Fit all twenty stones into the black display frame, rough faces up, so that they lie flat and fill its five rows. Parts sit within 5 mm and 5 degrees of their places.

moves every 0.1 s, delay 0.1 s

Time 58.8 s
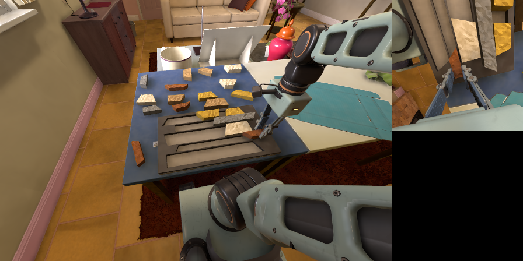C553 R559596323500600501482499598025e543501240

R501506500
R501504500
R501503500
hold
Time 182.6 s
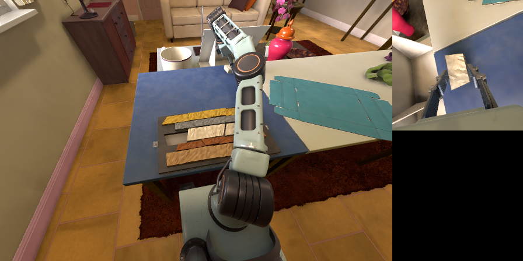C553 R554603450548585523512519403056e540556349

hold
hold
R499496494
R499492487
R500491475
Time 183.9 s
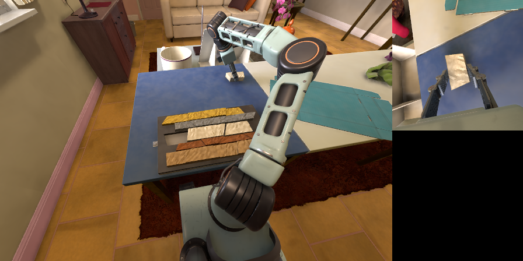C553 R553602426548585523512519403056e563542334

hold
hold
R500501501499500500510
R500501500499500500507
R500501500500500500500
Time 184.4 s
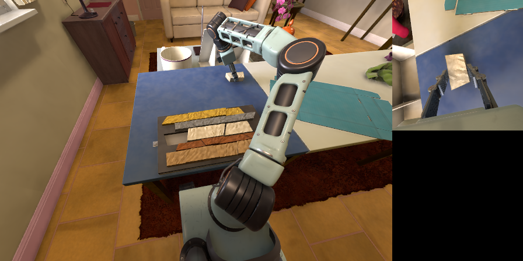C553 R553602427548585522512519403056e563542335

hold
hold
hold
R500492500500500500514
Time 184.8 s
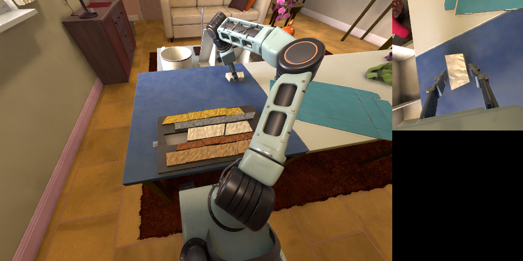C553 R553602427548585522512519403063e563542335

R500483500499500502500
R498480500495499510500
R497482501490498519500
R497490501488497524500
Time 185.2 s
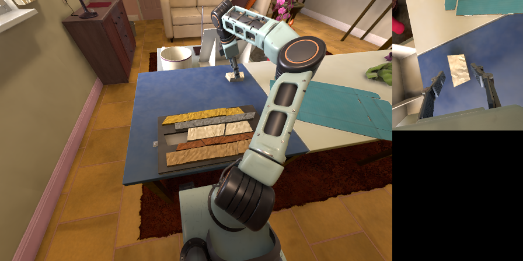C553 R552596427538591518511515402077e562541335

R496498501488497525500
R497500501490498520500
R497501501493499513500
R498500500496500507500
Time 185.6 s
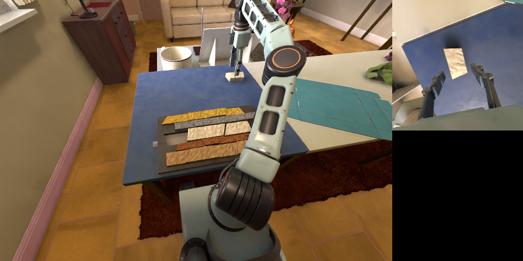C553 R551594427506600503512502401077e558548341

R500500500498500503500
hold
R500500501500500500500
hold
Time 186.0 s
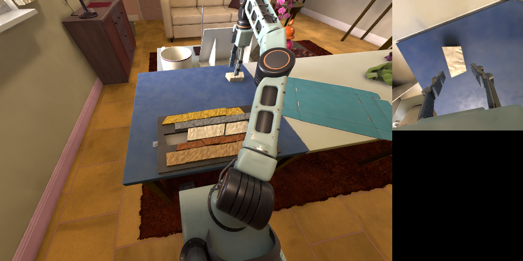C553 R551594427500600500512500401077e554551343

hold
R500507501500501500492
R500515501500502500490
R500517501
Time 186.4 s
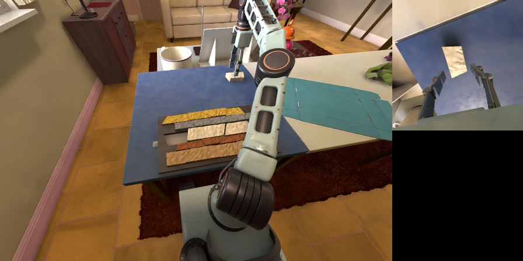C553 R551596427500600500511500401070e554551344

R500512500500500500495
R500508500
R500505500
R500503500
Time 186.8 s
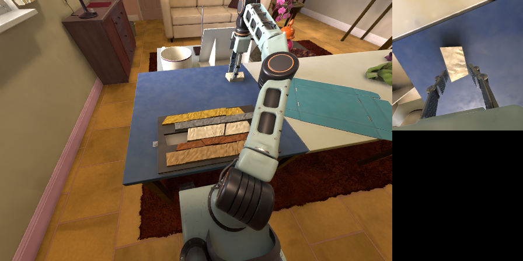C553 R550601427501600500510500401061e557553343

hold
hold
R500500500500500500480
hold
hold
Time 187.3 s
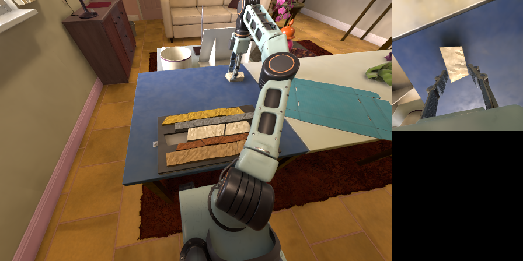C553 R550602427501600500510500401061e558553343

hold
hold
hold
hold
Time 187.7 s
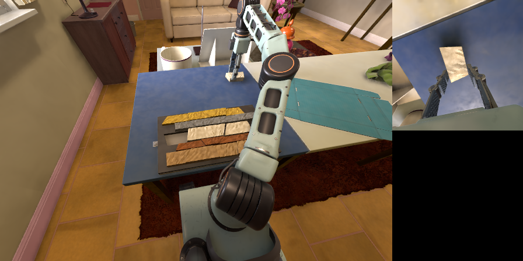C553 R550602427501600500510500401054e558553343

hold
R500491500
R499480499
R494468491
